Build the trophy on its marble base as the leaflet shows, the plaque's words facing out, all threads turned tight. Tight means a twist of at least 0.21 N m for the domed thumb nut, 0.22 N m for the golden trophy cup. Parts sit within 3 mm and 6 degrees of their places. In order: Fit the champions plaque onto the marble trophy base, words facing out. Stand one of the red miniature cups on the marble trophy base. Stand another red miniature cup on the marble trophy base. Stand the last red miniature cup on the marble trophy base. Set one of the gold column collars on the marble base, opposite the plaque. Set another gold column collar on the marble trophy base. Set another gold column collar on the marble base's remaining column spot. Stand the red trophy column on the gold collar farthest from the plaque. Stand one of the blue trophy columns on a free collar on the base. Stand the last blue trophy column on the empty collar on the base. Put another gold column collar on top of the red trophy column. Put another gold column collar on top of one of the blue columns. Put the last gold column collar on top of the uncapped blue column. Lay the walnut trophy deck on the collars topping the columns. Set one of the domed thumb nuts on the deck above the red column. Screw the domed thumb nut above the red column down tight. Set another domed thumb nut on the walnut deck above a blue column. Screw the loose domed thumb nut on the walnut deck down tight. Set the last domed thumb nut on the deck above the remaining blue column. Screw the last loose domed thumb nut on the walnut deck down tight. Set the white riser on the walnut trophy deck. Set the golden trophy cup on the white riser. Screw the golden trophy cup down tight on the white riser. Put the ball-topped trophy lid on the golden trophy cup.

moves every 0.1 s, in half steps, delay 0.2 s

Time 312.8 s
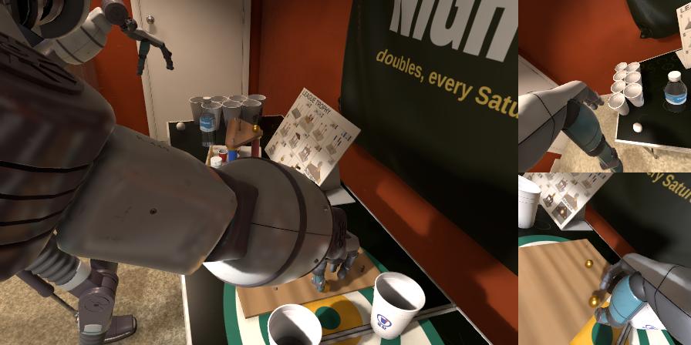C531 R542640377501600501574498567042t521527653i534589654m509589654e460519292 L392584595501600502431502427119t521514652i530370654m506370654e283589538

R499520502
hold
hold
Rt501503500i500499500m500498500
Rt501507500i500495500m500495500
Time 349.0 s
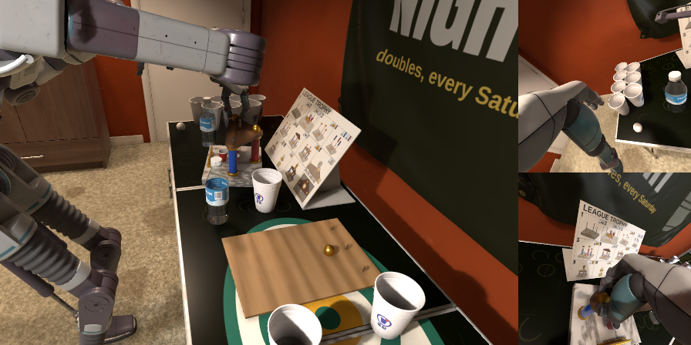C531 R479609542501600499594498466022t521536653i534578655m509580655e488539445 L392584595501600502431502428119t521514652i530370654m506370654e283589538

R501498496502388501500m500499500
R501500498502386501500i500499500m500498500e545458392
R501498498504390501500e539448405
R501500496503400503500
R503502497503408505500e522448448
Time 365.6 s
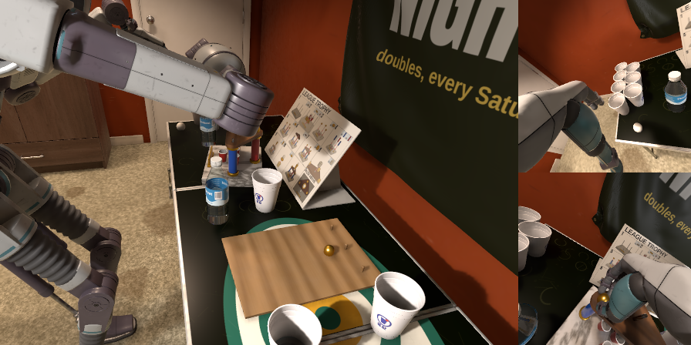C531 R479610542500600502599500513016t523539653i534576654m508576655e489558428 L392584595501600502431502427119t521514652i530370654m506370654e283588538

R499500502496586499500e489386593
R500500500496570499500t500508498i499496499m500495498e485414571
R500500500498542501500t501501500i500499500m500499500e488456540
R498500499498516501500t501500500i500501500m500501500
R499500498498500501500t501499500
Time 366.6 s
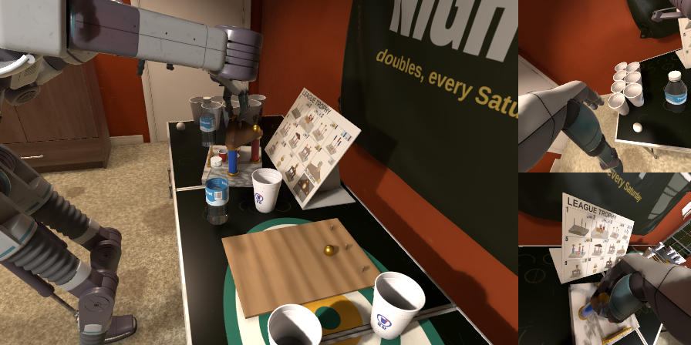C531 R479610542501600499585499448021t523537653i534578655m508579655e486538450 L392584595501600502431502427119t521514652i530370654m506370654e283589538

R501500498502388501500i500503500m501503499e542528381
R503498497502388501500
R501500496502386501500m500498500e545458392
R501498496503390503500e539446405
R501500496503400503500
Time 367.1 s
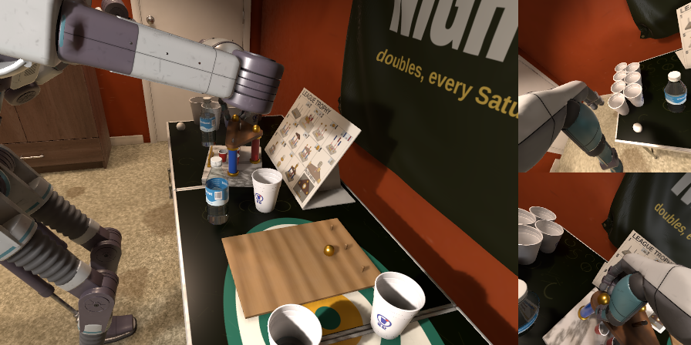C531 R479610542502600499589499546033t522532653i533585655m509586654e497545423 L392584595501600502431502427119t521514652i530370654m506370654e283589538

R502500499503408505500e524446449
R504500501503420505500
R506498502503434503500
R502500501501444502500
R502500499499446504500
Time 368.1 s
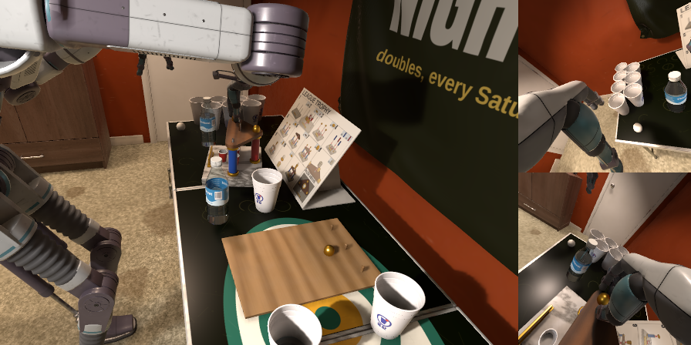C531 R479610541500600502480498598032t522532653i533585655m509585654e505523408 L392584595501600502431502427119t521514652i530370654m506370654e283589538

R502500501499496502500t500503500i500496500m500497500
R502500501499494502500t500506500i500493500m500493500
R502500501500498500500t499509500i500490500m500490500
R500498500500508500500t500501500i500499500m500499500
R498500499500528500500t500506499i500497499m500498499e500524487
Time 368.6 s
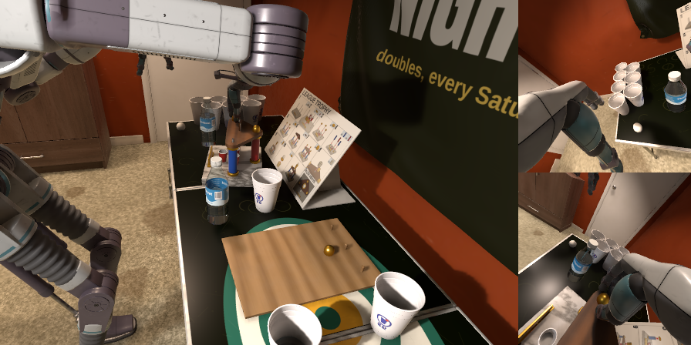C531 R479610541499600501478499598027t522534653i533581655m509582654e505523408 L392584595501600502431502427119t521514652i530370654m506370654e283589538

R498500499500546500500t501513496i499495498m500496497e494566477
R498502499500558500500t502517495i499492498m500493497e488584478
R499500502501566498500
R499498502501558498500t502507498i499497499m500497499
R499498502501536498500t501499500i499500500m499500500
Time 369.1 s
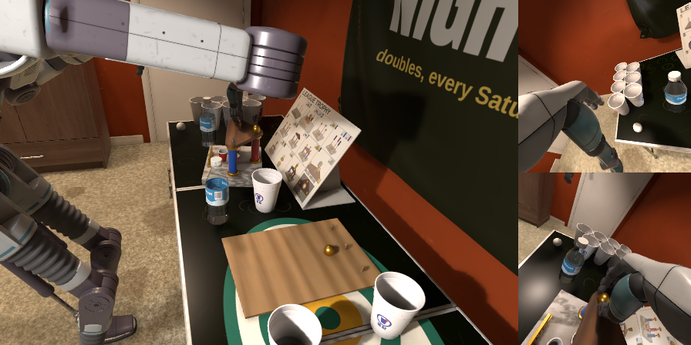C531 R479610541499600501507499600018t520539652i534577654m509578654e504533405 L392584594501600502431502427119t521514652i530370654m506370654e283589538

Rt501499500i500501500m500501500
R502500501501500498500t502499500i500501500m500501500
R500500500500484500500t502499500i500502500m500502500
R500502500500466500500i500502500
R500500500500464500500t501496500i500505500m500504500e509470497
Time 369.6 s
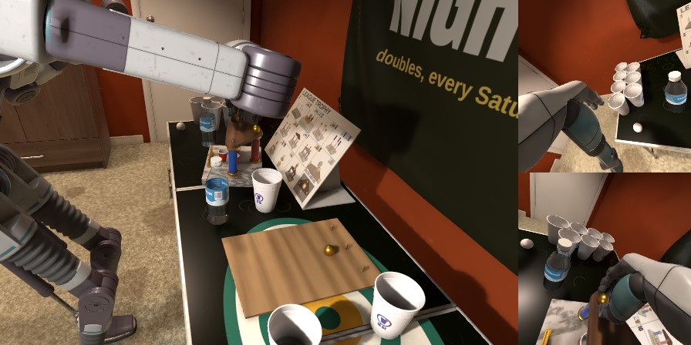C531 R479610541500600501533498594022t519536653i534578654m509579654e502540405 L392584595501600502431502427119t521514652i530370654m506370654e283589538

R500502500500480500500i500504500
R502500501m500503500
Ri500502500
Rm500501500
Rt501499500
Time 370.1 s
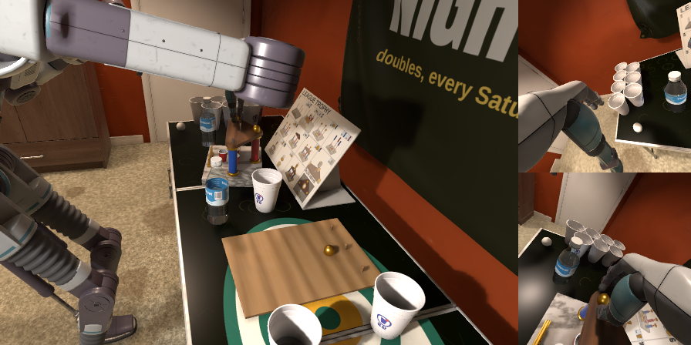C531 R479610542500600501514499599030t520533653i534583654m509583654e503536405 L392584595501600502431502427119t521514652i530370654m506370654e283589538

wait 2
R502500501t500501500i500499500m500499500
Rt500504500i500495500m500496500
Rt500508500i500492500m500492500
Rt500510500i500489500m500490500
Rt500510500i500495500m500491500
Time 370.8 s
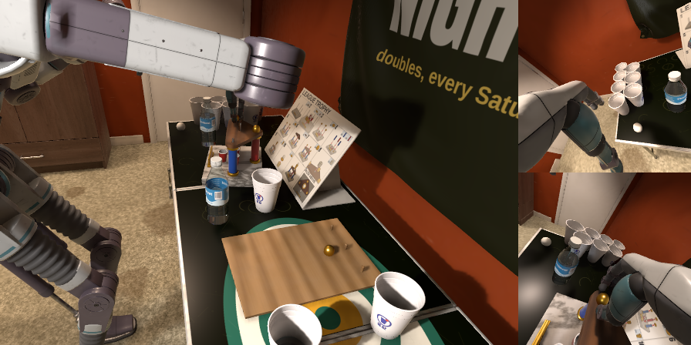C531 R480610542500600501514499599027t521534653i534582655m509582654e503536405 L392584595501600502431502427119t521514652i530370654m506370654e283589538

Rt500497500i500500499m500496500
Rt501510497i499494498m500497498
Rt503521493i498488496m499492495
Rt503523493
Ri498489497m499491496
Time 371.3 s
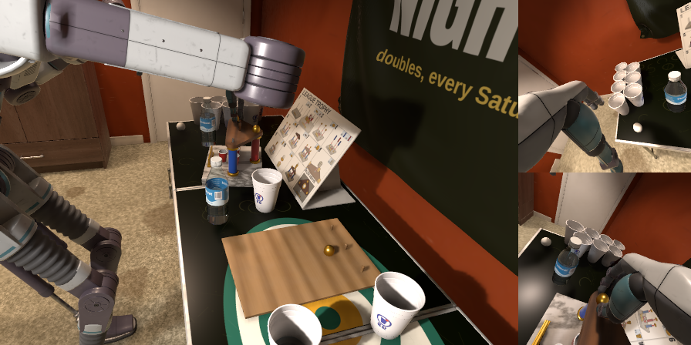C531 R480610542500600501514499599018t521537653i534576654m509575654e503535405 L392584595501600502431502427119t521514652i530370654m506370654e283589538

Rt503523492i498488496m500491496
Rt503526491i498486496m500489496
Rt504529490i497485495m499488495
R500500500500506500500t504530489i497485495m499487494
R498502499500534500500e489540503
R498502499500566500500
R498500501500588500500
R499502502498602499500e469558562
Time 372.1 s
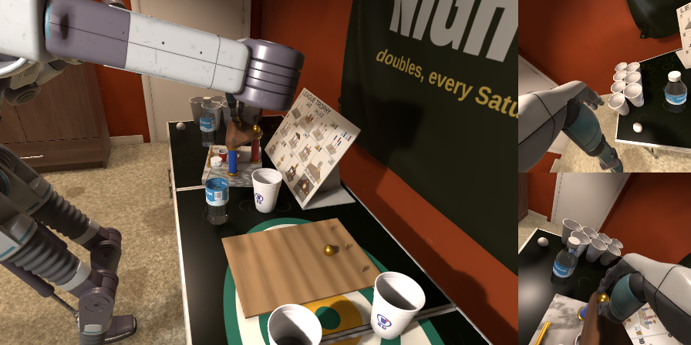C531 R479610541500600501523499597015t520539653i534575655m509575654e502539405 L392584595501600502431502427119t521514652i530370654m506370654e283589538

R499500504498612499500
R499500502499616498500t510529489m499485493e452550605
R499500502499600498500
R500500500497558497500t514529490m499483493
R500500500497522497500t516530490
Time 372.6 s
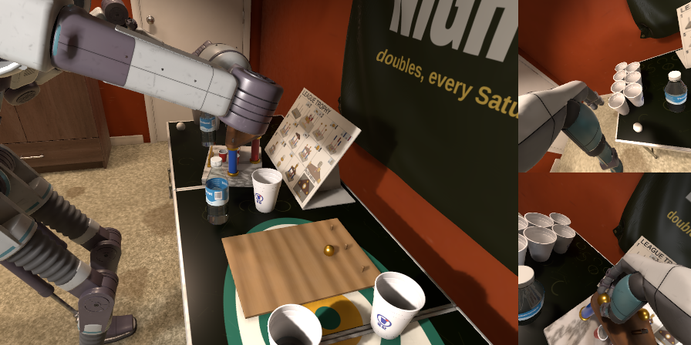C531 R479610542500600502591500542015t514540652i535573654m509577654e493555420 L392584595501600502431502427119t521514652i530370654m506370654e283589538

Rt517529490
Rt518530490m498484493
Rt511518495i498492497m499490496
Rt502503499i500499499m500498499
Rt500499500i500501500m501501500
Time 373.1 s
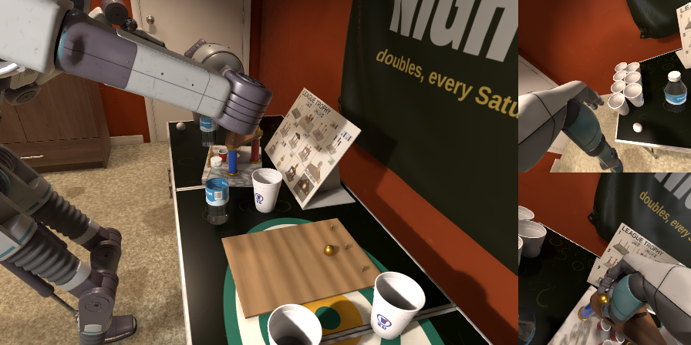C531 R479610542502600501598498518014t513540652i535573654m509575654e489558427 L392584594501600502431502427119t521514652i530370654m506370654e283589538

Rm501502500
Rt501500500i499501500
Rt501500500m500502500
R498500501t501497500i500504500m500504500
Rt505492501i500510500m500509500
Rt508491501i499512500m499510500
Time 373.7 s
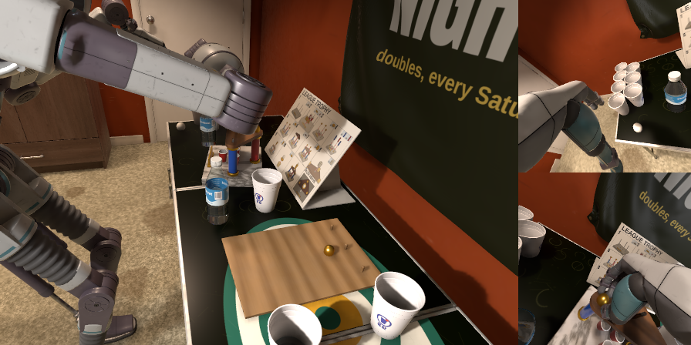C531 R479610542502600500598498517019t512537652i535576654m510578654e489558428 L392584595501600502431502427119t521514652i530370654m506370654e283589538

Rt507495501i499507500m499506500
Rm499501500
Rt502501500m500498500
R500500500500486500500
R501500498500454500500t501501500e528474456
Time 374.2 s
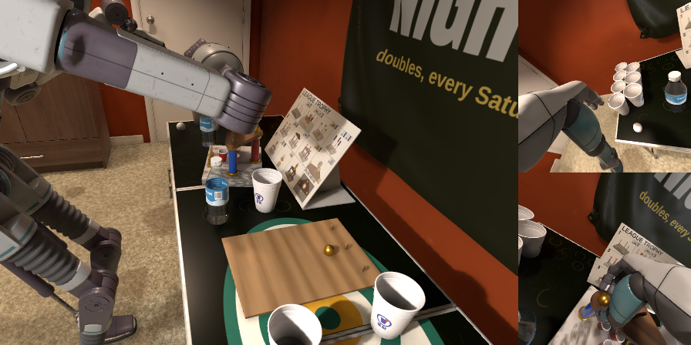C531 R479610542502600500598498517037t520529653i534586654m509588654e489558428 L392584595501600502431502427119t521514652i530370654m506370654e283589538

R501500496500426500500
R501498496502412501500e541456418
R501498498501422502500
R502498499501456502500
hold
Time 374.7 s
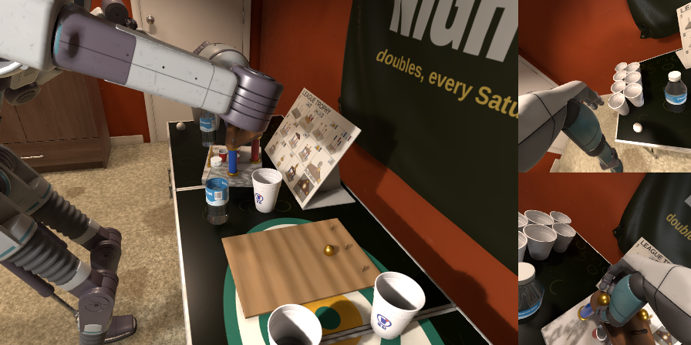C531 R479610542502600500581498559035t521530653i534586654m509586654e496551417 L392584595501600502431502427119t521514652i530370654m506370654e283589538

hold
R500498500502500501500
hold
R498500499
R496502499m500499500
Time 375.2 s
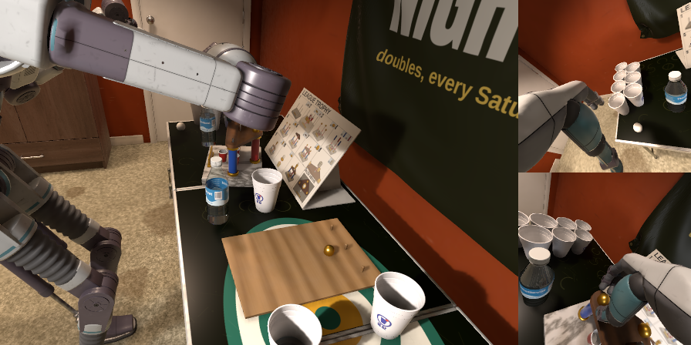C531 R479610542501600501568499573035t521530653i534586654m509586654e498549412 L392584595501600502431502427119t521514652i530370654m506370654e283589538

Rt500504500i500497500m500496500
Rt500507500i500493500m500492500
Rt500510500i500490500m500490500
Rt500510500i500489500m500489500
Rt500499500i499501500m500500499
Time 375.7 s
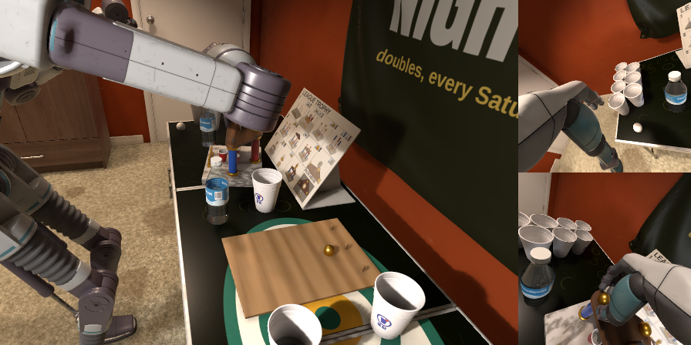C531 R479610541501600501568498573029t521534653i534583654m509582654e498549411 L392584595501600502431502427119t521514652i530370654m506370654e283589538

Rt501508497i499499499m500496497
Rt503520492i498494496m499491494
Rt503521492i499491496m499489495
Rt502518494i499491497m499489496
Rt502520494i499490498m499487496
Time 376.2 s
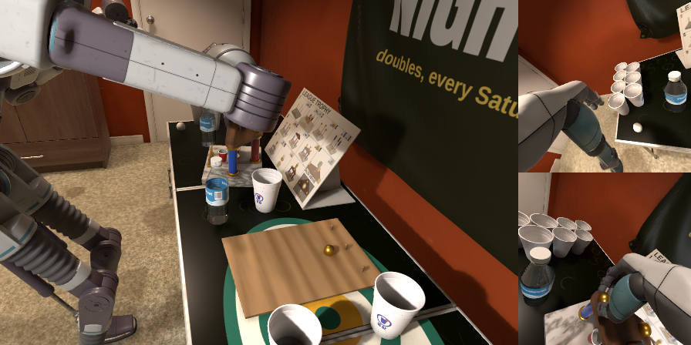C531 R479610541501600501568498573018t521540652i533578654m509579654e498549411 L392584595501600502431502427119t521514652i530370654m506370654e283589538

Rt503523492i498489497m499486495
Rt503526490i498488496m500485494
Ri498489496
Rt503527490i498488496m500485494
Rt503526491i498489497
R500496500t502519494i498492498m499488496
Ri498493498m499489496
hold
Rt503522493i498491497m500487495
Rt503525491i498489496m500486494
R500498500500514500500t503528490i498488496m499484493
R498498501500546500500e484516539
R498496501500560500500
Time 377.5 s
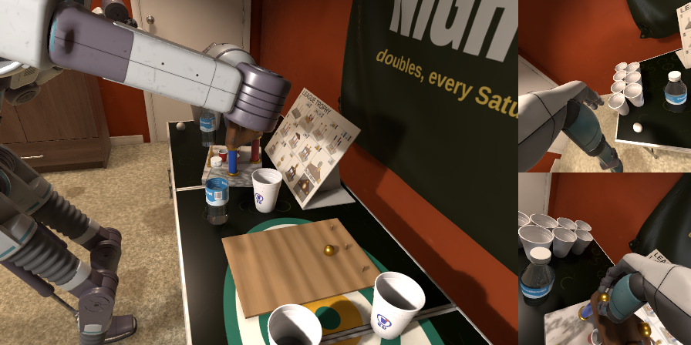C531 R479610541501600501568498573016t521540652i534576654m509578655e498549411 L392584595501600502431502427119t521514652i530370654m506370654e283589538

R500496500498540499500t506527490
hold
Rt511528490m500482492
R501498496500502500500
R501498498500514500500
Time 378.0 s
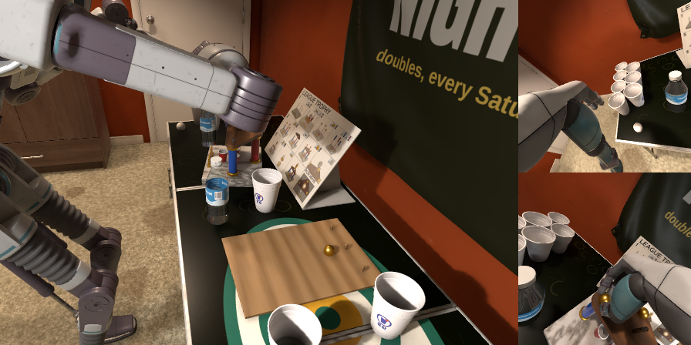C531 R478610542501600501587499549015t515541652i534574653m508579655e494553419 L392584595501600502431502427119t521514652i530370654m506370654e283588538

R498498499500542500500t512528490e482516540
R498498499498556499500
R498498499498538499500
Rt514528490m498480491
hold
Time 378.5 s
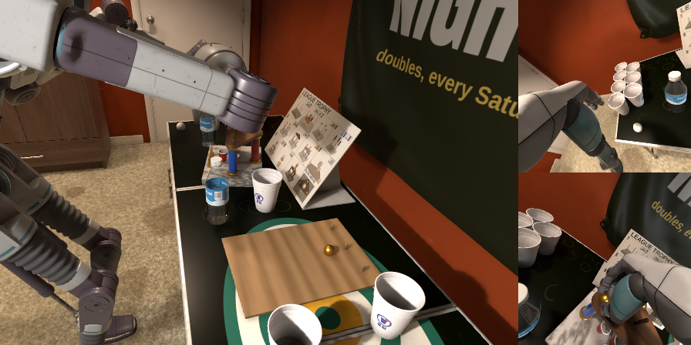C531 R478610542501600501596498529015t515541652i534574653m510580655e491556425 L392584595501600502431502427119t521514652i530370654m506370654e283589538

Rt508528489i497490496m497477490
R499498496500514500500
R499498498500542500500e476514539
R499498498500556500500e474506553
R497498495498538499500
